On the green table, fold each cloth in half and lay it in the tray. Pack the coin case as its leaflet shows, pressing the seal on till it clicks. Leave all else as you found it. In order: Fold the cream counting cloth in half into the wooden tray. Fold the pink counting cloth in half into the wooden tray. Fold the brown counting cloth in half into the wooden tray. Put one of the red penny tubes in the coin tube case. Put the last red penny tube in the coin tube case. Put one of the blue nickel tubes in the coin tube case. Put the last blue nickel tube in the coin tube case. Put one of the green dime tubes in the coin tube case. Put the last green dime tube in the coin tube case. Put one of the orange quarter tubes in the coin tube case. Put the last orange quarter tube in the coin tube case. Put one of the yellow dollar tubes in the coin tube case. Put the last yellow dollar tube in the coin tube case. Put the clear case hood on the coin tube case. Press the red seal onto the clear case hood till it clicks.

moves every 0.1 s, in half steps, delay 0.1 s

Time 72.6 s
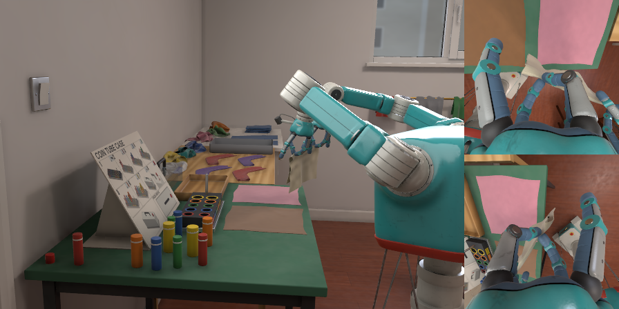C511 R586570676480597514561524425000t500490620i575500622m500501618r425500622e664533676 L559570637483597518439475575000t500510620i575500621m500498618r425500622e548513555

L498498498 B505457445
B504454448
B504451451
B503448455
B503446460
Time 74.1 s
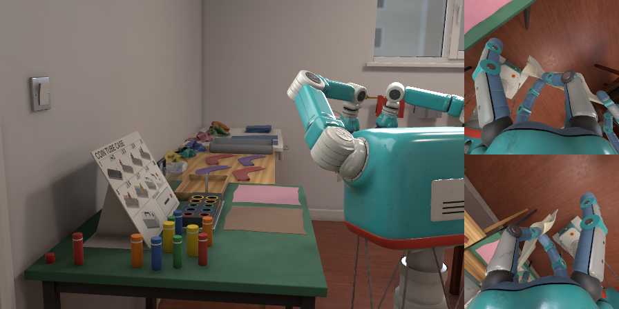C511 R651570694489597522516524404000t500490620i575500622m500501618r425500622e722533652 L608570674494597524484475596000t500510620i575500621m500499618r425500622e560513611

B520432515
L500500502 B533432520
B544433521
R498498500 B552434522
B556435523
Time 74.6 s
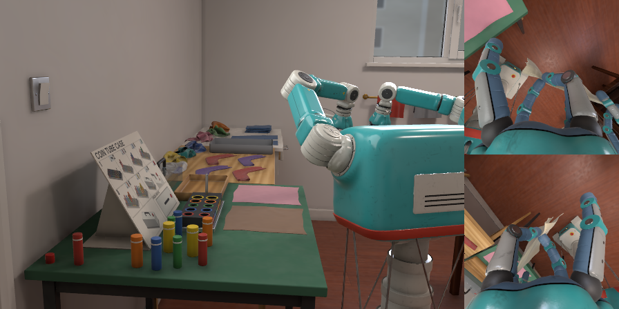C511 R649570711490597523514524404000t500490620i575500622m500501618r425500622e719533666 L605570692495597525486475596000t500510620i575500621m500499618r425500622e557513627

B557436523
B555437524
L500496496 B551438524
B542439524
B530439524
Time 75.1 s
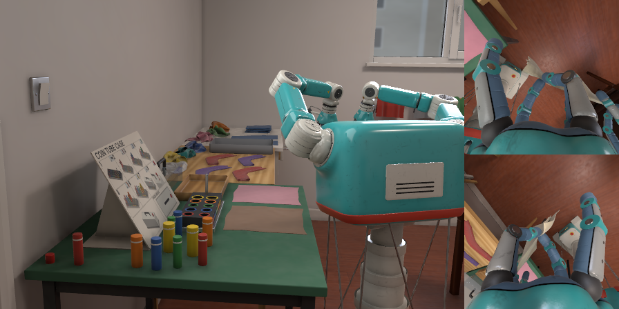C511 R641570741490597522514523404000t500490620i575500622m500501618r425500622e712533696 L598570722495597524486475596000t500510620i575500621m500499618r425500622e549513657

B516439524
R502494494 B505439526
L500494494 B501439532
R496498498 B500440533
B500442535
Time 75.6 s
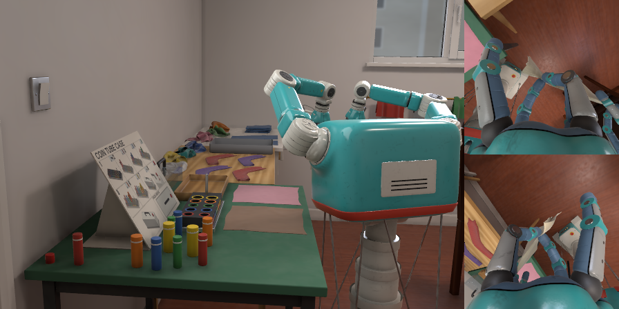C511 R634570747489597522517524404000t500490620i575500622m500501618r425500622e706533708 L591570727494597524483475595000t500510620i575500621m500499618r425500622e545512663

B502442549
R496496496 L496496496 B503444556
B504445569
R500498500 L498498500500498500500 B505447584
R494496498 L494498498500498500500 B506450585
